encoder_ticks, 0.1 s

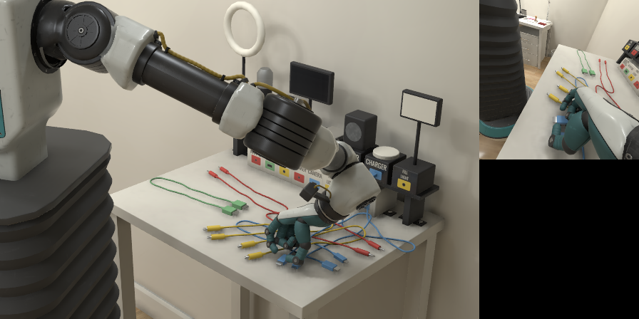R joints -26 70 84 120 -67 -72, 211 -457 12, -31 23 -92, 61 79 0, 16, tips 17 25 106, 17 70 108, 6 43 74, -10 40 66, -21 39 60. Torso joints 422. Base. Camera -1067 -713 809, 88 24 -41, 26 -96 1
1749,2845,3005,3411,1288,1225,16,17,25,106,17,70,108,6,43,74,-10,40,66,-21,39,60,422,0,0,2048

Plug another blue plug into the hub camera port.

1771,2809,2984,3377,1276,1233,16,17,26,106,17,70,108,6,43,74,-10,40,66,-21,39,60,422,0,0,2048
